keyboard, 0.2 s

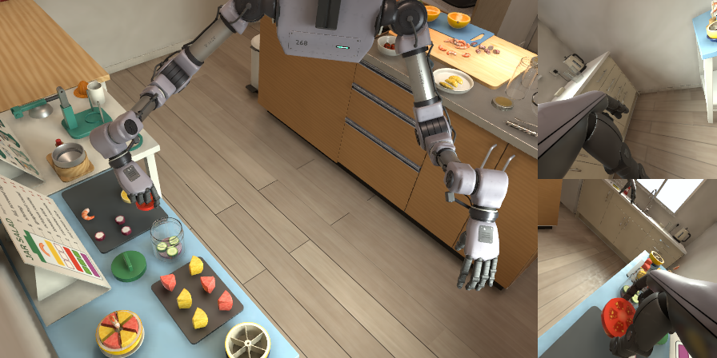R -328 1040 926, 0 100 0, 76 0 -65, 41, tips 15 8 124, 24 83 126, 5 44 68, -11 40 61, -27 38 55. L 533 969 670, 0 100 0, 15 0 99, 96, tips 15 12 123, 26 -105 124, 5 -106 125, -16 -106 122, -40 -102 103. Base. Camera 1144, 3 71 70, 100 -4 0

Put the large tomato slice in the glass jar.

R> d19 r28 s30 x15 thumb -1 1 0 index 0 -1 0 middle 0 0 -1 ring 0 1 -1 little 0 0 -1
